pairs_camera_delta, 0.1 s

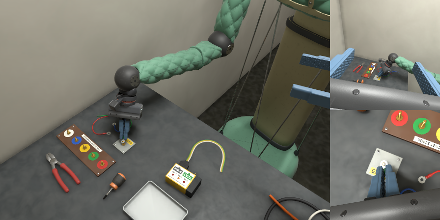R -148 92 967, -11 95 29, -99 -13 6, 5. L 251 -64 489, -88 -30 37, 48 -57 67, 110. Camera 1585, 0 -68 -73

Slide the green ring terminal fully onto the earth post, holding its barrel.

R: position x=+0 y=+4 z=+4 rotation rx=+0.1 ry=+0.0 rz=+0.1 grip=-5 | L: position x=+0 y=+0 z=+0 rotation rx=-0.1 ry=+0.0 rz=+0.0
